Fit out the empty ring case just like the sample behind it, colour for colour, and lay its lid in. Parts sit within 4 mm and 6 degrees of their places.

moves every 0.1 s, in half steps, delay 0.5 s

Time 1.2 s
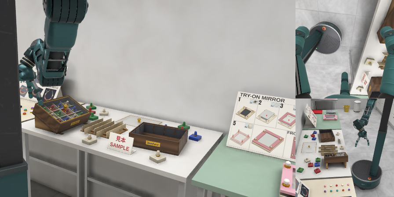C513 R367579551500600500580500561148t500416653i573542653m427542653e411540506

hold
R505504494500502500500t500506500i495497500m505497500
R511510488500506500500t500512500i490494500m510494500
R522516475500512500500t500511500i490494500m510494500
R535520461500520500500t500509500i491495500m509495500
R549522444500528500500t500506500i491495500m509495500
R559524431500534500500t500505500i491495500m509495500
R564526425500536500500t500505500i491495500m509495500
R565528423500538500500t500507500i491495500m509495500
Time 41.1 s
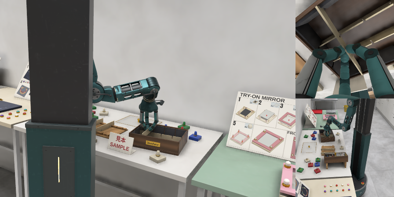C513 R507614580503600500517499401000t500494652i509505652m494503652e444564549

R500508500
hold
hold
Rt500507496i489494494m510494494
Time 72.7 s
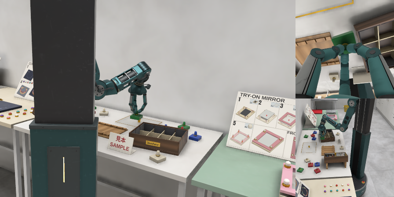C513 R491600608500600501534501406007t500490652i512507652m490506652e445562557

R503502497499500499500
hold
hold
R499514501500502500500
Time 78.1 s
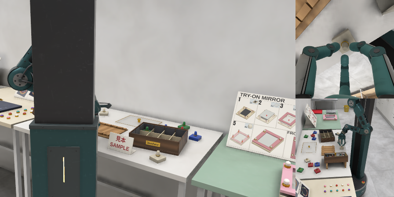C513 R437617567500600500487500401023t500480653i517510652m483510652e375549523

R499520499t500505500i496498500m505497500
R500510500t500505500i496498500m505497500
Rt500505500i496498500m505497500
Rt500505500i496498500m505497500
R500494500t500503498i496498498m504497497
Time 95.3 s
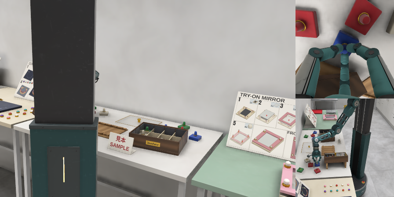C513 R405621670500600500590500456010t500488653i511506654m488507653e422548598

R544426456499518501500t500513493i482490489m517490489
R557430441497522500500t500514492i481488487m519489487
R567438434497526500500t500515491i480488486m520489486
R571448430496530502500
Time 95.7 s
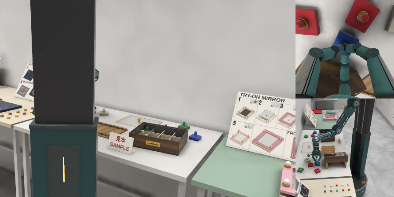C513 R406617669500600500589500455007t500489652i510506652m489506653e422549596

R574458427496532502500t500515492
R574470427496530502500
R574480427497530500500
R574490427497530500500
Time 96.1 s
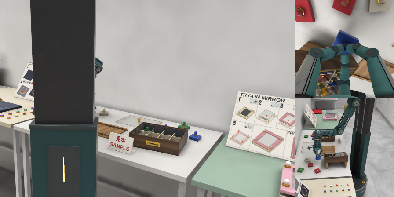C513 R412604662500600501585501447007t500489652i510506652m489506652e425556586

R574496427496530502500
R574500427496530502500
R572504428497530500500
R572508428497532500500
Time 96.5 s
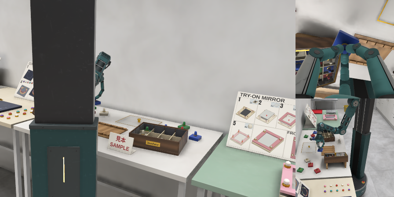C513 R429593645498600499569501428006t500489652i510506652m489506652e429561574

R574508427497532500500
R574508427499530501500
R574510427499530501500
R575510428497530500500
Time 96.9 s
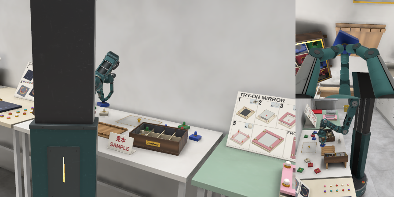C513 R443591632496600499554501416006t500489652i510506652m489506652e431564562

R574512427497530500500
R574512427499530501500
R574512427499530501500
R575510428499530501500
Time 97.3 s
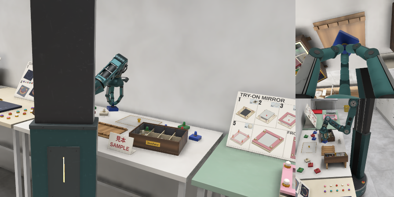C513 R460593614495600499531501405006t500489652i510506652m489506652e430566554

R575512428497530500500
R575512428497530500500
R574512427499530501500
R574512427499530501500
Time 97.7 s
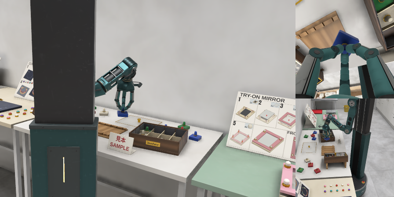C513 R475595599493600500509501400006t500489652i510506652m489506652e431566549

R571512430499528501500
R562512440500524500500
R549514450500520500500
R534514466499514499500
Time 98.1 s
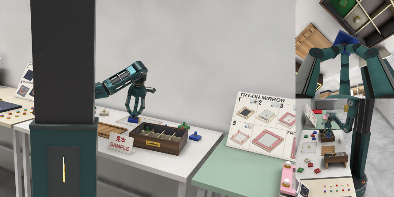C513 R491597583491600501487500401006t500489652i510506652m489506652e435565548

R520512478499510499500t500513493i483489489m517490489
R510508490t500511494i485490491m515491490
Rt500510495i486491492m514492491
Ri486491492
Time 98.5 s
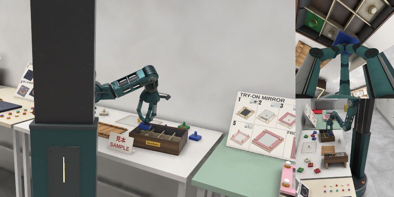C513 R505600569490599504467500405006t500489652i510506652m489506652e443564546

Ri486491491
R500502500
R500512500497500500500
R500524500
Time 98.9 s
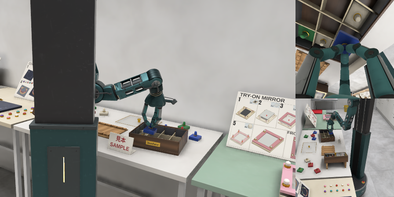C513 R510602563490599504460500408007t500489652i510506652m489506652e446563544

R499528499499500499500
R497528497
R498522496
R500516497i486491491
R503510497i486491491
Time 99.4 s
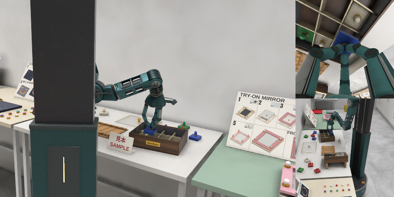C513 R511604563490599503460499408007t500489652i510506652m489506652e445563545

R504506498i486491491
R503506500499500499500i486491491
R499510501498500496500i486491491
R494516503497500492500i486491491
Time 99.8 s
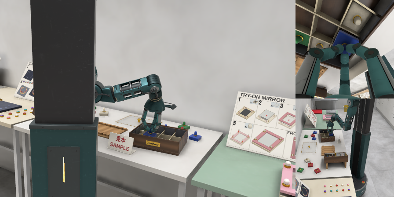C513 R510609563491600502460498408007t500489652i510506652m489506652e444564545

R493520504495500487500i486491491
R493522504495500487500i487491491
R494520503497500489500i487491491
R497518500i487491491
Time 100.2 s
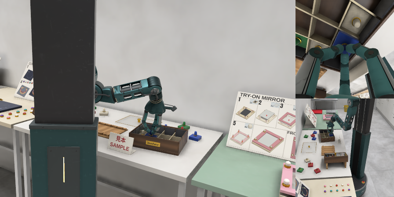C513 R511611563491600502460498408007t500489652i510506653m489506652e444564545

R500514500i487491491
R500510500i487491492
Ri487490492
Ri487490492
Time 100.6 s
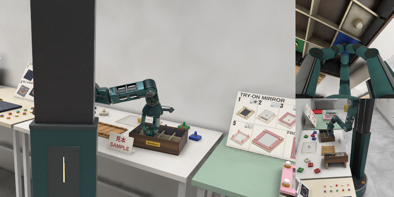C513 R510615563498600499460499408007t500489652i510506652m489506652e438565545

Rt500512494i485489491m516490490
Rt500508496i490493494m511493494
R500500500t500503499i496497498m504498498
Rt500499500i501500500m499500500
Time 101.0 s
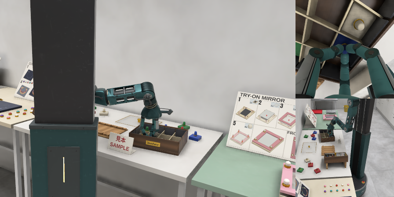C513 R510618563501600499460499408007t500489652i510506652m489506652e436565545

R500498500t500499500i501501500m499501500
R500496500t500498500i502501500m499501500
R500488500t500498499i502501499m498501499
R499476501t500494499i505503499m495503499
R492454503500496500500t500494500i505503500
R482438505500492500500m497502501
R462440511501486501500
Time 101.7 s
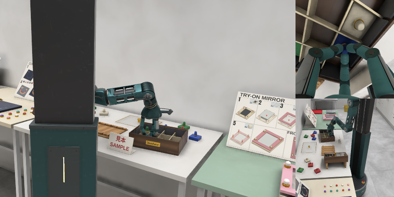C513 R510618563501600499460499408011t500487652i512507653m487507653e436565545

R441454519500480503500
R422466525499472501500
R406474530500466500500
R399480532501462501500
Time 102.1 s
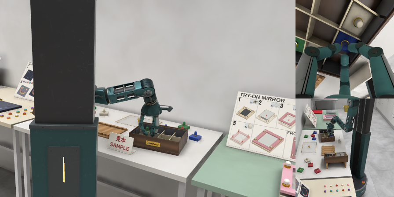C513 R510614563501600499460499408017t500483652i514508652m485509652e437565545

R396484532500462503500
R398486533500462503500
R398488533500462503500
R398492533500462503500
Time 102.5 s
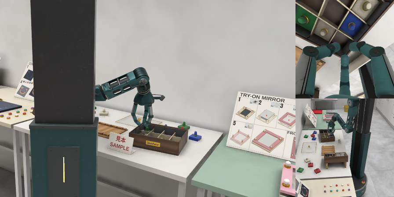C513 R498602567501600499475499403023t500480652i517510652m483510653e431566545

R401494530503464503500
R412494527503468503500
R426494524501472501500
R448494517500480503500
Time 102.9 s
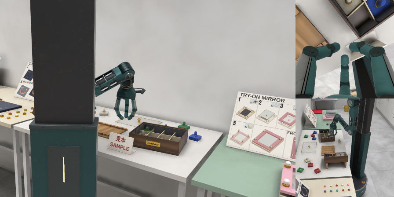C513 R479598573501600499498499400023t500480652i517510652m483510653e417566543

R471496511500488503500
R487498505
hold
hold
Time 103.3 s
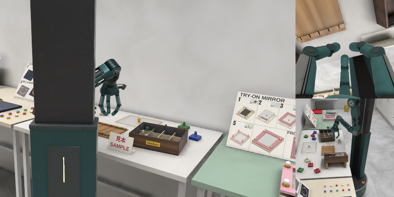C513 R457596580501600500525499403023t500480652i517510652m483510653e406564536

hold
B496500505
B483500519
R500500500 B467499537
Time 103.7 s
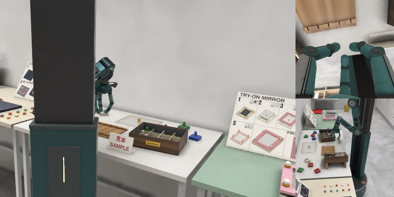C513 R448595583500600499538499407023t500480652i517510652m483510653e405564532

B456498550
B454498552
B461498543
B476499526
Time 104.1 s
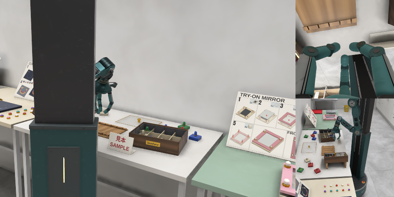C513 R447595582500600499538500408023t500480652i517510652m483510653e405564531

B492500511
B501500510
B502500523
B501500539
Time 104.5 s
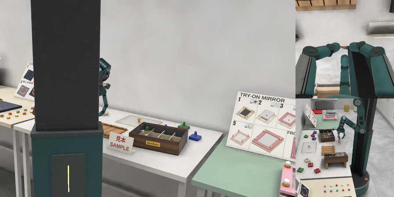C513 R442595566500600500551500414023t500480652i517510652m483510653e407564513

B500500553
B500500563
B499500570
B500500574
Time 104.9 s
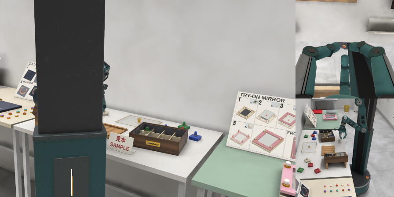C513 R441595564500600500554500416023t500480652i517510652m483510653e408564506

R498502505 B500500576
B500500576
B500500573
B500500568
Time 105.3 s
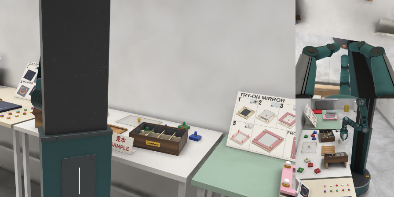C513 R432595565500600500566500425023t500480652i517510652m483510653e408564503

B500500560
B500500550
B500500538
R500500502 B500500525
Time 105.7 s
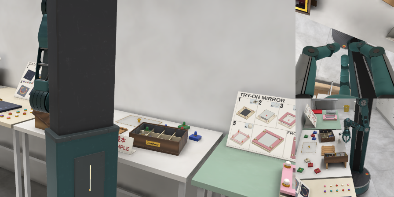C513 R416595564500600499582500443023t500480652i517510652m483510653e408564498

hold
R502500500 B501500499
R502500500 B503500489
B507500481
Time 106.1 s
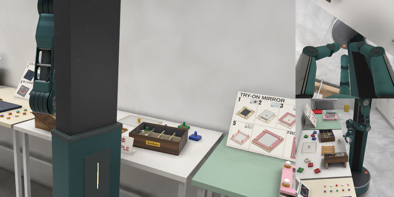C513 R406595561500600500591500458023t500480652i517510652m483510653e409564494

B510500473
B512499466
R498500502 B514499459
B517499454
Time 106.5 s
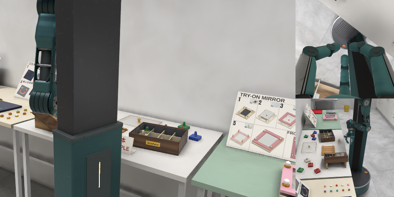C513 R404595560500600500592500460023t500480652i517510652m483510653e410564494

B520499448
B522499441
B523498435
R501500502 B525498430
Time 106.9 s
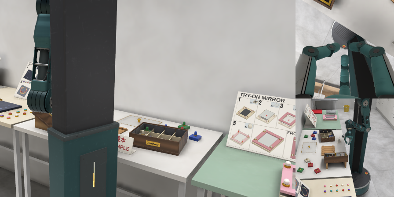C513 R406595564500600500589500454023t500480652i517510652m483510653e406564498

B527498427
B528498424
B529498420
B530497418
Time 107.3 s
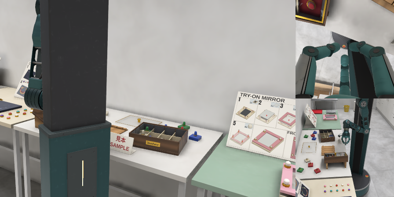C513 R410595574500600500579500439023t500480652i517510652m483510653e400564507

B531497415
B531497415
B531497416
B531497417
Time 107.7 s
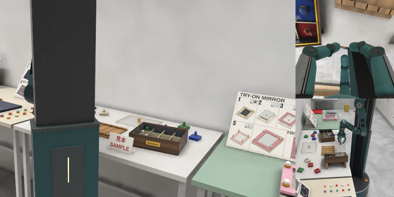C513 R419595584500600500564500423023t500480652i517510652m483510653e393564521

B530497419
B529497420
B528497422
B527498426
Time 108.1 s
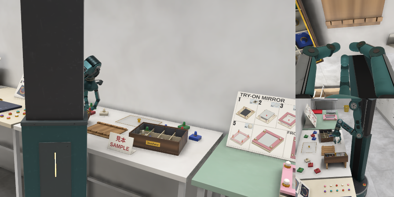C513 R430595594500600500542500409023t500480652i517510652m483510653e390564539

B526498430
B524498434
B522498438
B520498444
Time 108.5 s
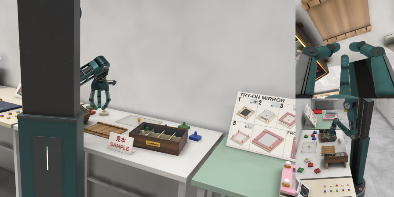C513 R444595600500600500519500402023t500480652i517510652m483510653e391564557

B518498450
B516499458
B513499465
B510499471
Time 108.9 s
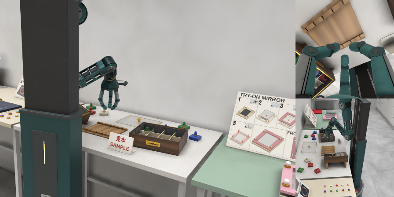C513 R456595603500600500498500400023t500480652i517510652m483510653e396564571

R498500500 B507499477
B505499484
hold
hold
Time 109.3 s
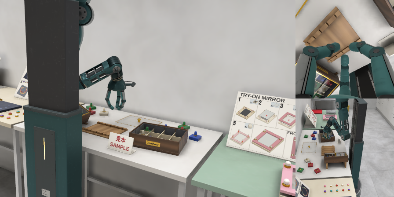C513 R464595603500600500486500401023t500480652i517510652m483510653e401564581

hold
hold
hold
hold
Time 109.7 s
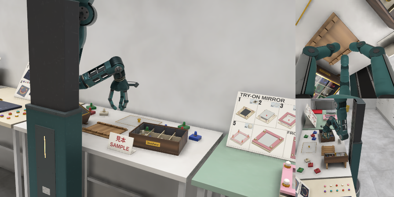C513 R468595603500600500479500402023t500480652i517510652m483510653e403564585

R499502510500498500500 B500500500
R492504523500494500500
R486506542500486500500
R481506562500478500500
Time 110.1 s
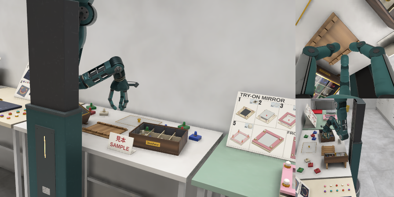C513 R468595603500600500479500402023t500480652i517510652m483510653e403564585

R472506581500470500500
R466506594502466500500
R459508599502466500500
R454508600502466500500
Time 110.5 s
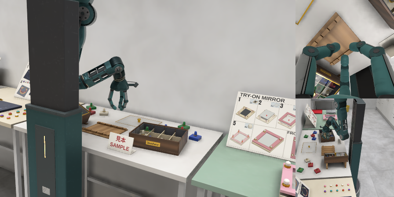C513 R467596606500600500482500402023t500480652i517510652m483510653e403564584

R453508598502468500500
R449508595502470502500
R445508595504472503500
R442508592504472501500
